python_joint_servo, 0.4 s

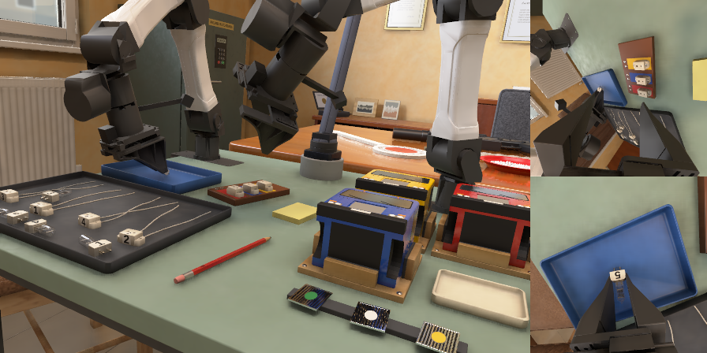R joints 10 22 104 68 83 21, 300 -220 768, -28 8 -96, 21 98 2, 22. L joints 40 6 106 43 57 10, 264 1 861, -8 -64 -76, 58 60 -56, 75. Camera 889 394 965, -83 -51 -24, -54 84 7
right.servo_j([0.176, 0.391, 1.822, 1.191, 1.445, 0.366])
right.gripper.move(0.022)
left.servo_j([0.695, 0.104, 1.846, 0.757, 0.998, 0.180])
left.gripper.move(0.075)

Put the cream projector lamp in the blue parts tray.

right.servo_j([0.175, 0.401, 1.832, 1.170, 1.445, 0.365])
right.gripper.move(0.012)
